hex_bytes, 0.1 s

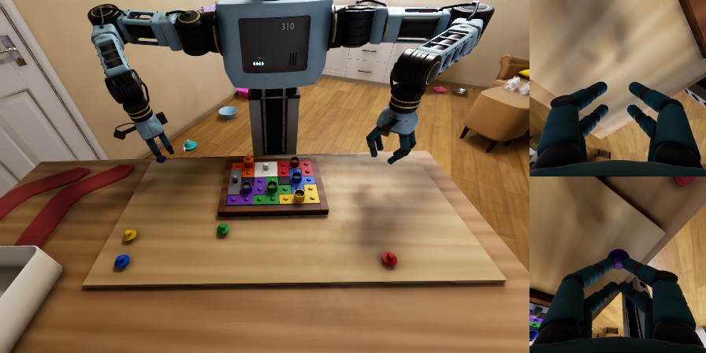R -337 445 617, 12 99 8, -53 0 85, 10, tips 19 -12 131, 19 14 131, -19 9 129, -19 -7 129. L 314 404 526, 3 100 3, -73 0 68, 28, tips 19 22 131, 19 -22 131, -19 -22 131, -19 22 131. Base. Camera 522, -3 67 74, 100 4 0

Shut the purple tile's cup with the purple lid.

800800800800800800FFF800800800800800800800800800800800800800800800800800800BFC800800800800800800800800800800800800800800800
